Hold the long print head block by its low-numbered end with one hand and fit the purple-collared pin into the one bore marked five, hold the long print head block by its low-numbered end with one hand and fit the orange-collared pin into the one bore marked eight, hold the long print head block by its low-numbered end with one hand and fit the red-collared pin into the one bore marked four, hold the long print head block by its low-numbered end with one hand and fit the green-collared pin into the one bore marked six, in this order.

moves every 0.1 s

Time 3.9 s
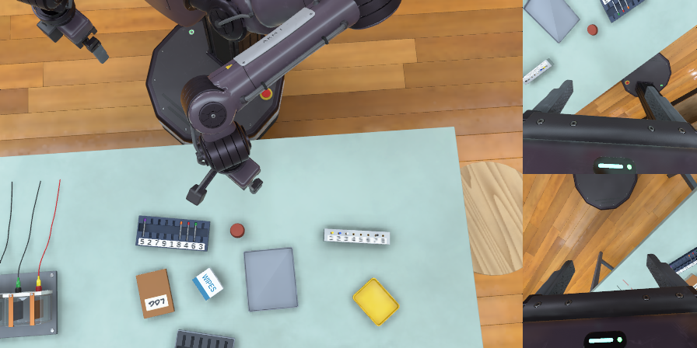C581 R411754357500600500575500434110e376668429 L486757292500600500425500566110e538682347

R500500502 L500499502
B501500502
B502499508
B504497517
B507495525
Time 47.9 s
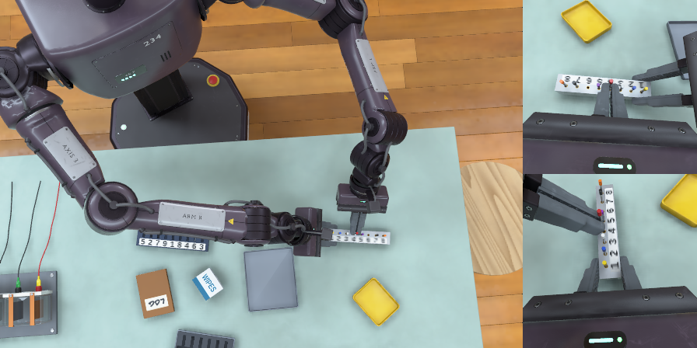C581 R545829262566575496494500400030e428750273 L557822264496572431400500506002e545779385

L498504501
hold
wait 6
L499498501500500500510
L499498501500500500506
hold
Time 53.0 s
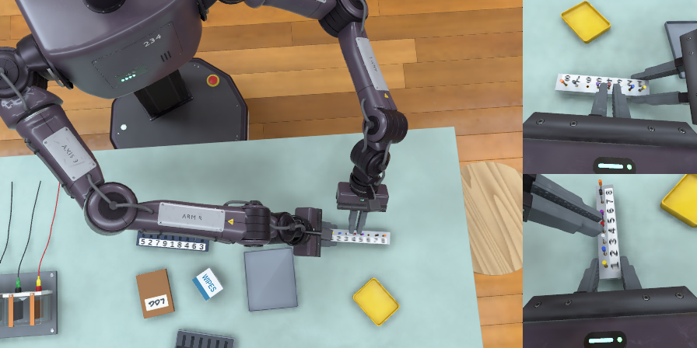C581 R545829262567575496494500400030e428750273 L557821264495572431400500507007e546779386

L497493512500510490500
L493493514499514486500
L490493517499517484500
L484493520499519482500
L477493522498521480500
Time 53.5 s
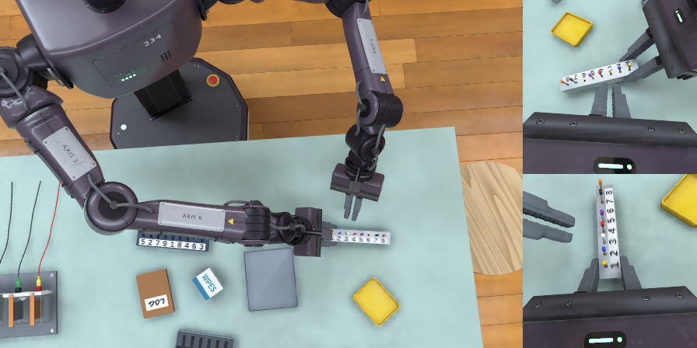C581 R545829262566575496494500400030e428750273 L553817274496572431410527534007e549773396

L469494524498523478500
L463494524499525477500
L456495523499526476500
L449497520498527475500
L443498516498528474500
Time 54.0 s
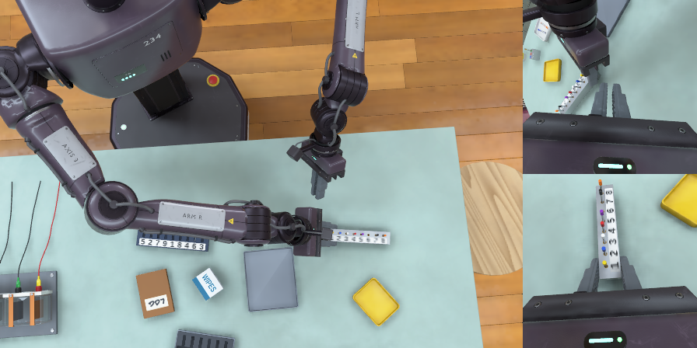C581 R545829263566575496494500400030e428750273 L531815286495572431456561566007e550763408

L439499512498529473500
L437500505497529472500
L436501499497529472500
L436502492498529472500
L438504487498529473500
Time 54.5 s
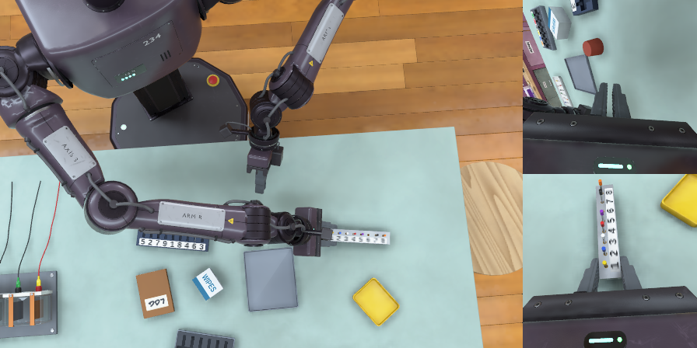C581 R545829263566575496494500400030e428750273 L500815289495571430524569568007e546776399

L443505482498528473500
L448505479498527473500
L454505476498526475500
L461506474498526476500
L469507475498524478500
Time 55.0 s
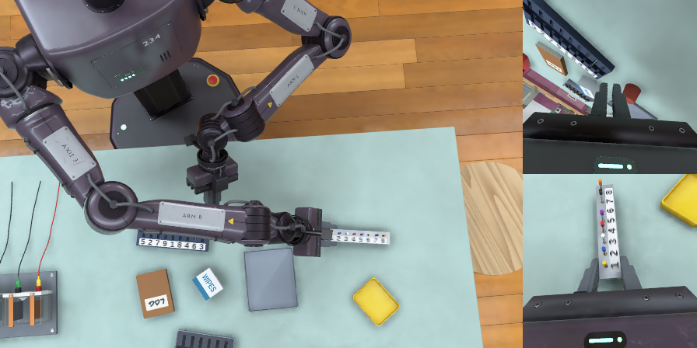C581 R545829262566575496494500400030e428750273 L469819276494571430586539532007e537787371

L475507477498522479500
L482506480498520481500
L487506482498517484500
L492506486498515486500
L496504489499512489500
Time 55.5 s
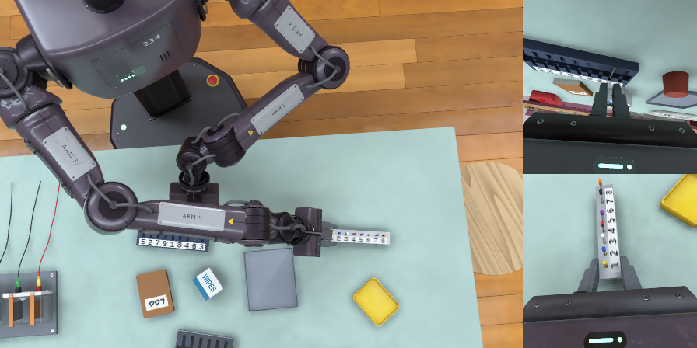C581 R545830262566575496494500400030e429750273 L460823265493571429600506496007e535781354

L498502494499507494500
hold
hold
hold
L499504501
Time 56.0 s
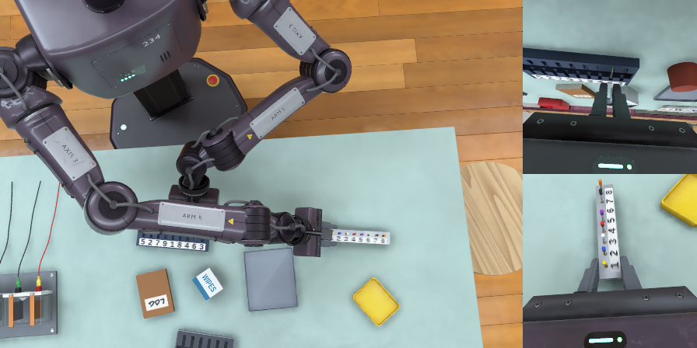C581 R545829262566575496494500400030e428750273 L460824263493570429600501490007e535779352

L499508501500499499500
L500508501
L499506501
L499505501
L498504501
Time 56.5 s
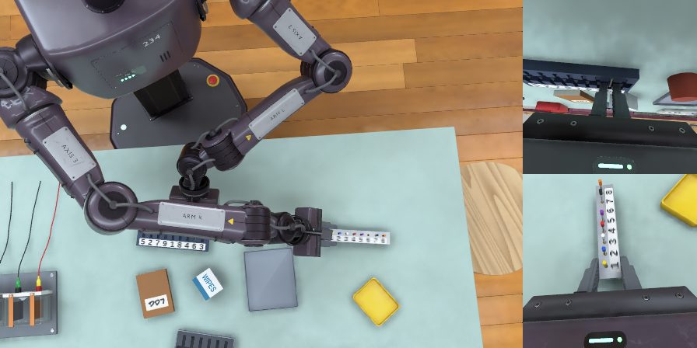C581 R545829262566575496494500400030e428750273 L460827263494570429600500491007e536778352

hold
L499501500
hold
L499500501501500500493
hold
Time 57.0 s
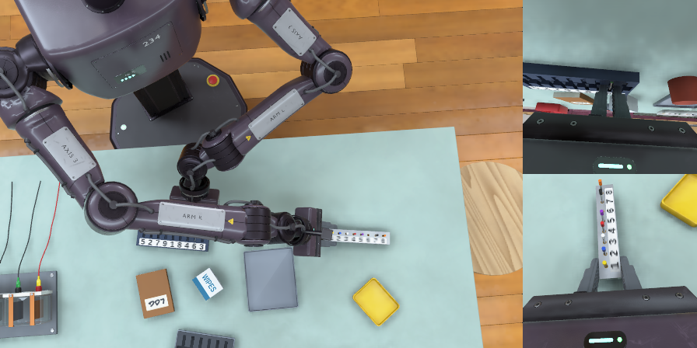C581 R545829262566575496494500400030e428750273 L460829263494571429600500491007e535778352

hold
hold
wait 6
L499500500
hold
hold
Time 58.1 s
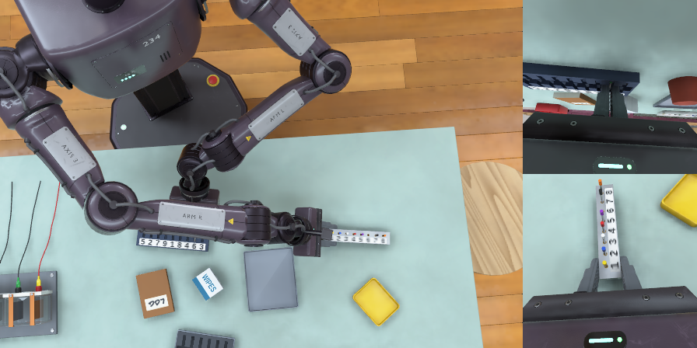C581 R545829262566575496494500400030e428750273 L460829263494571430600500491002e535779352

L499495501
L500490501500500501500
L501490505500495505500
L502492510500490509500
L505493515501486513500
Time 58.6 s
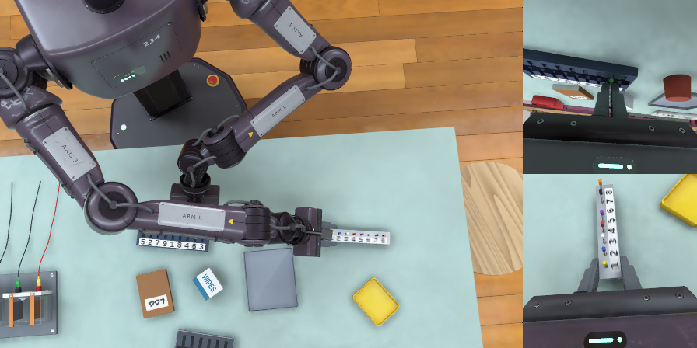C581 R545829262566575496494500400030e428750273 L461825265493571430600508499002e536781355

L510493518502484516500
L516492521502481518500
L522492523502479520500
L530492525502477522500
L538491525502476523500
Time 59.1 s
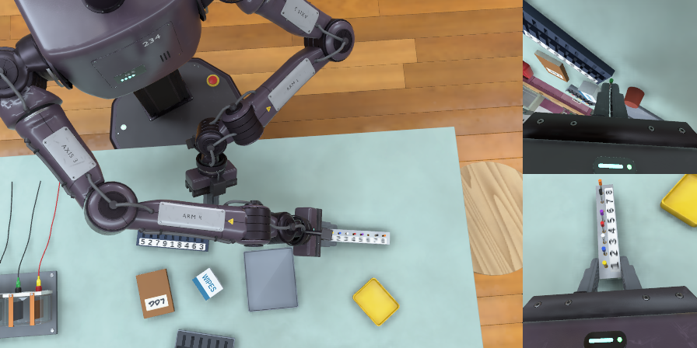C581 R545830262566575496494500400030e428750273 L472821277494571430583542536002e540785375

L546492524502475524500
L553493523502473526500
L559493519502472527500
L563494514502472527500
L566495507503471527500
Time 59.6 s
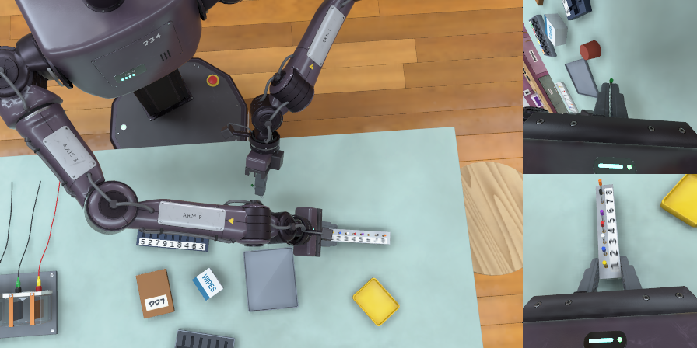C581 R545830263566575496494500400030e428750273 L504817288494571430526569568002e549771402

L567496501503470528500
L566497495502471528500
L565497490502471527500
L561499485502472526500
L555500480502473525500e501512481
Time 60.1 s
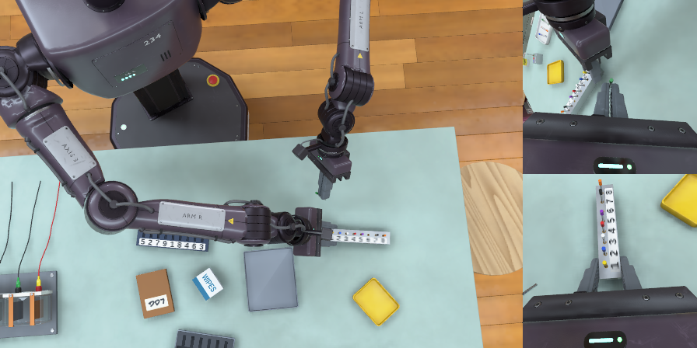C581 R545830263566575496494500400030e428750273 L541816284494572430451559564002e551762407

L547501478502473525500e499518473
L540502476502474524500
L531504476502476522500
L524504477501478519500
L517504480501480517500
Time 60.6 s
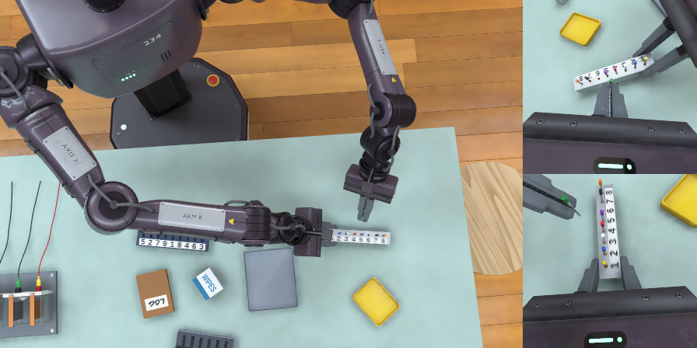C581 R545829262566575496494500400030e428750273 L561818271495572431410527535002e549772392

L511504483501482516500
L505504486501485514500
L501504490501488511500
L500502495500493506500
L499501499
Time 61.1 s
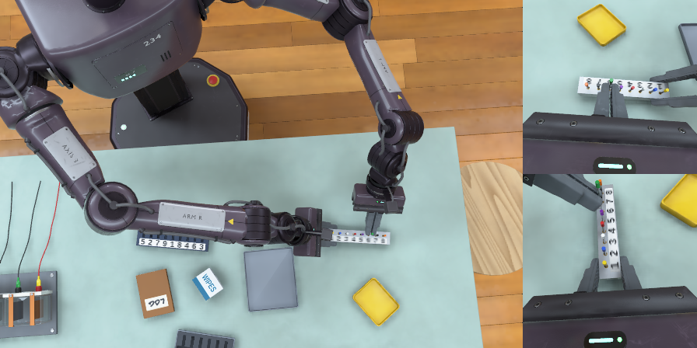C581 R545829262566575496494500400030e428750273 L566821263495572431400500507002e547776383

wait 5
L499498501
hold
hold
hold
L498500501
L498501501
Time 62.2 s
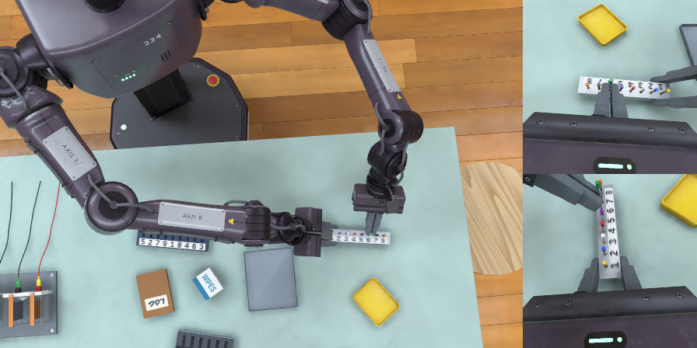C581 R545829262566575496494500400030e428750273 L566821263496572431400500506002e547776383

L498502500
L498502500
L498502501
L499503501
hold
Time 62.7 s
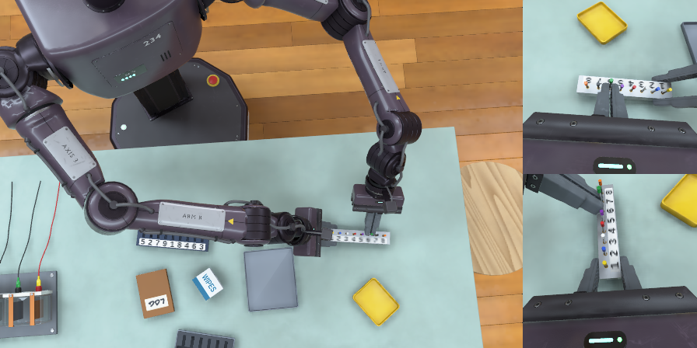C581 R545829262566575496494500400030e428750273 L566823263496572431400500506002e547777383

hold
hold
L498499501500500500510
L498499501500500500506
hold
hold
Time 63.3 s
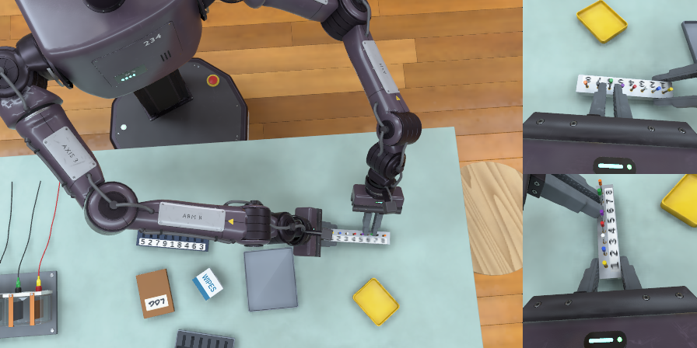C581 R545830262566575496494500400030e428750273 L566823263496572431400500506009e547777383

hold
hold
L499496500
L499492500
L499489500
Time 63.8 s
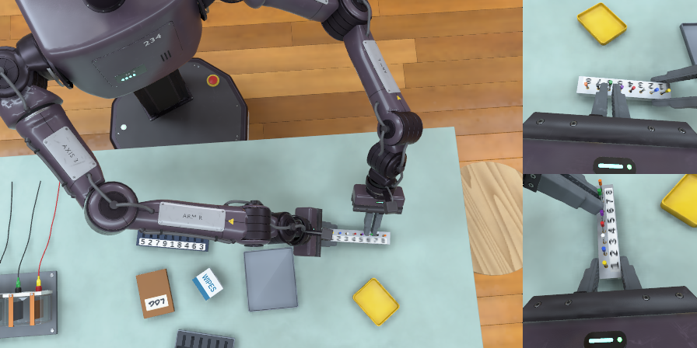C581 R545829262566575496494500400030e428750273 L566821263495572431400500506006e547777383

L499489499
L498491499
L498495500
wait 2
L498499501500500500494
hold
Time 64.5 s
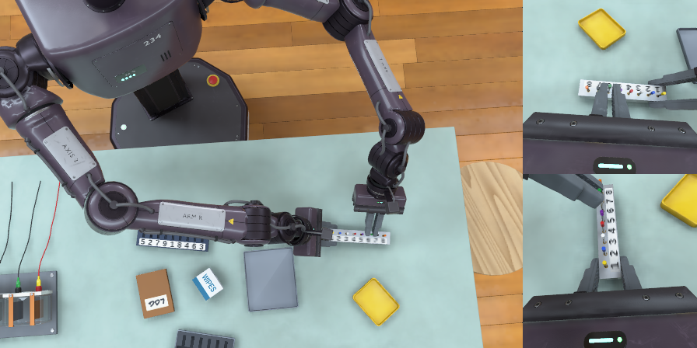C581 R545830262566575496494500400030e428750273 L566819263495572431400500506006e547776382

hold
hold
hold
hold
L499500500
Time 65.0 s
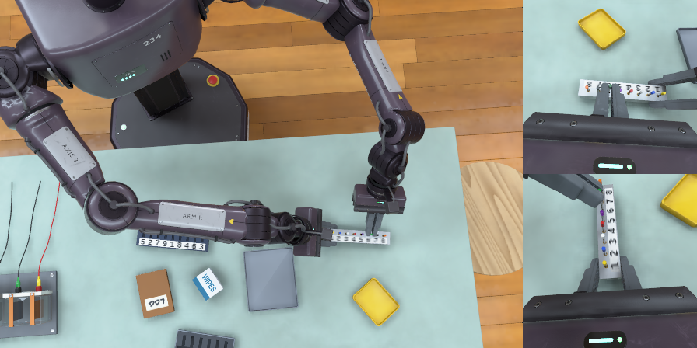C581 R545829262566575496494500400030e428750273 L566819263495572431400500506004e547776382

L499503500
L499506501
L498508501501500500500
L498510501
L499509501502500500500
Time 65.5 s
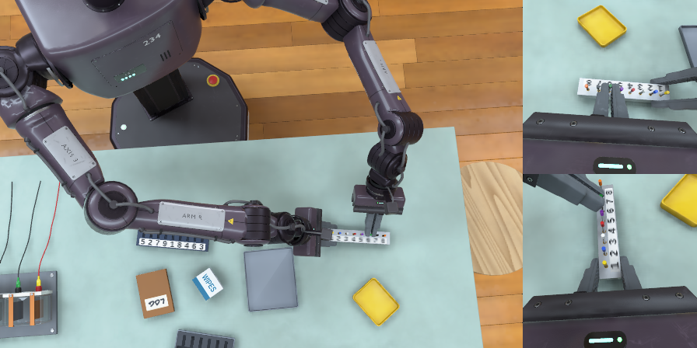C581 R545829262566575496494500400030e428750273 L566821263495572431400500506004e547776382

L499511501
L498511501503500500500
L498511501
hold
hold
L498502501500500500500
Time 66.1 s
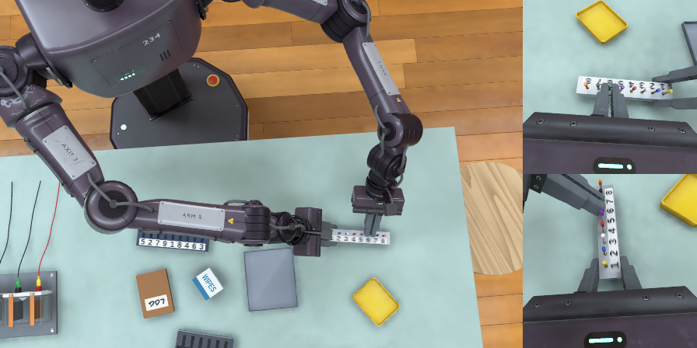C581 R545829262567575495493500400030e428750273 L566823263495573432400500507004e547777381

L498499501499500500510
L498498501499500500505
hold
L498498500
hold
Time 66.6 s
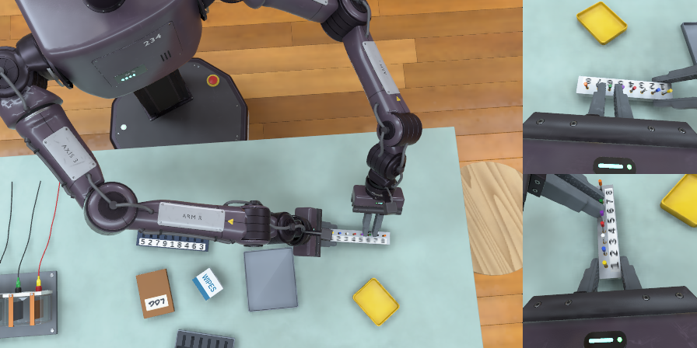C581 R545829262567575496494500400030e428750273 L566823263495572431400500506012e547777382

hold
hold
hold
R499499501500500500532 L499495504
L499492507
L500489510
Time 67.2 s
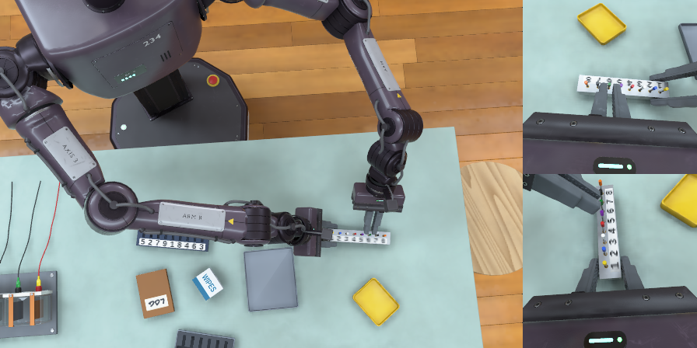C581 R545829263567575496494500400041e428750273 L566821264495572431400500506007e547776384

L500487512
L499483514
R497498500 L499479516500500500523
R493493500 L499477517
R490485501 L499475518
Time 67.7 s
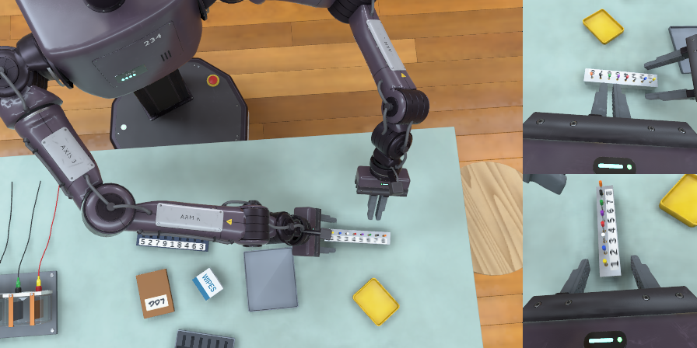C581 R544828262566575496494500400062e427749272 L566812272495572431400500506007e549772391

R484473501 L499474517
R479462501 L499474516
R477457502 L500476514
R479458502 L500478512
R485467501 L499481510
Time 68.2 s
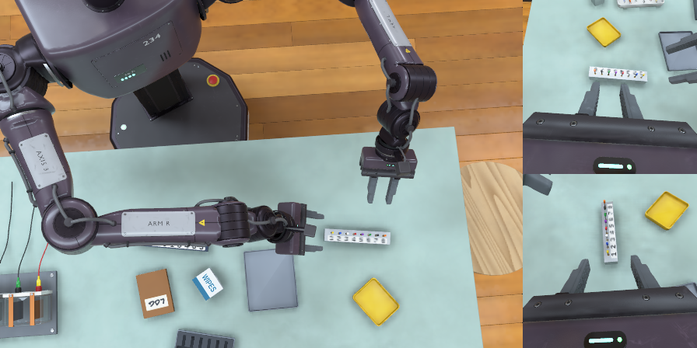C581 R534807263567574495493499400062e415737264 L567797280496572431400500506030e552766398

R490477501 L499484508
R495488501 L499488505
L499492503
L499496502
R498499501
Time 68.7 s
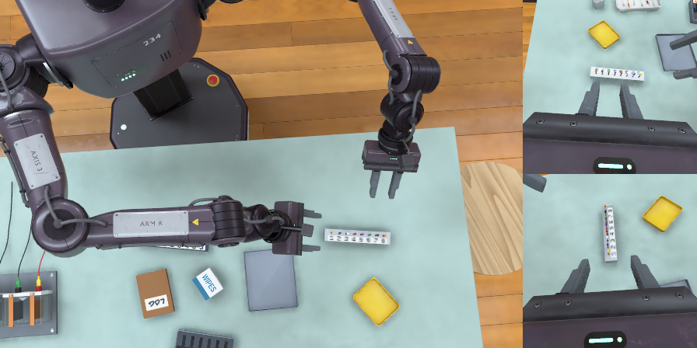C581 R532803263566575496494500400062e412734263 L567793282495572431400500506030e552764399

hold
hold
hold
hold
hold
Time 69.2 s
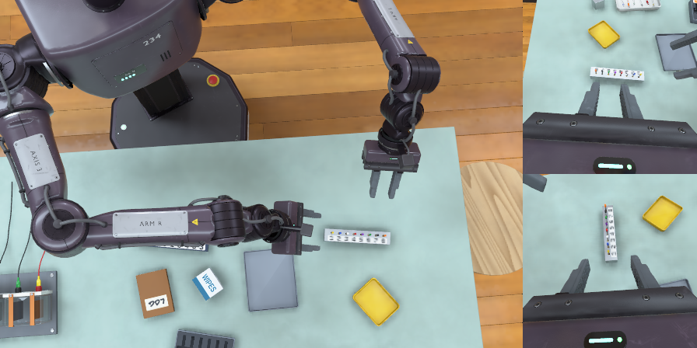C581 R532803263566575496494500400062e412734263 L567793282495572431400500506030e552764399

R498499500
hold
hold
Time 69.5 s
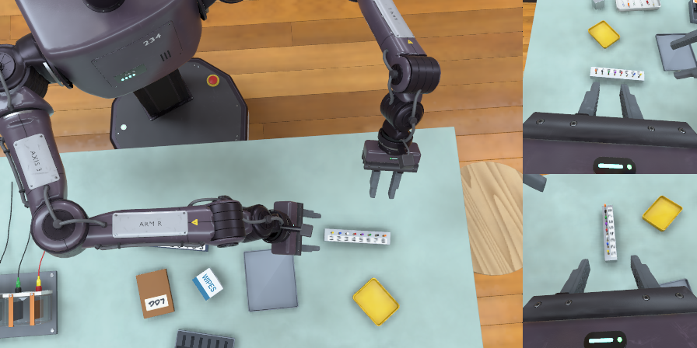C581 R532803263566575496494500400062e412734263 L567793282495572431400500506030e552764399

hold
hold
hold
hold
hold
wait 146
done
